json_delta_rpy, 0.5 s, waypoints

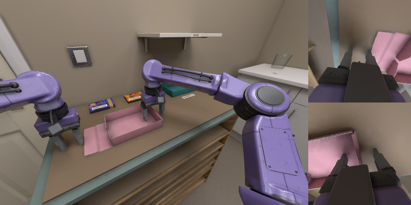R 518 -205 24, 1 -3 -100, 8 -100 3, 79. L 487 124 27, 0 0 -100, 9 -100 0, 42. Base. Camera 130 -36 353, 78 -34 -52, -40 -91 0

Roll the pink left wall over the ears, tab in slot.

{"right": {"position": {"x": 0.6, "y": 0.0, "z": -10.0}, "rotation": {"roll": -1.6, "pitch": 0.3, "yaw": 0.2}, "grip": 0.85}, "left": {"position": {"x": 1.7, "y": -9.2, "z": 7.2}, "rotation": {"roll": -0.1, "pitch": 0.1, "yaw": 0.0}}}
